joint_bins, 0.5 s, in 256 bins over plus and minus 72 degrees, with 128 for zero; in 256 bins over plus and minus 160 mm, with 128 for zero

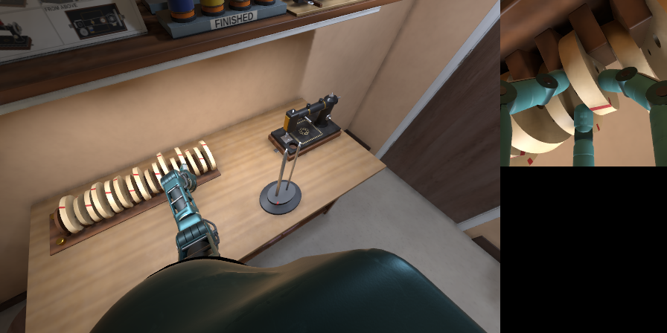R joints 5 31 54 -19 -67 -16, 691 -88 81, 82 -6 -57, 54 44 72, 30, tips 0 -23 152, 20 12 153, -20 12 152. Torso joints 766. Base. Head -36 54. Camera 90 -43 851, 48 -35 -81, -59 -81 0

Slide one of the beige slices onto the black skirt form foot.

129 128 128 131 129 126 34 128 134 128 129 129 128 133 125 128 128 128 128 128 128 128
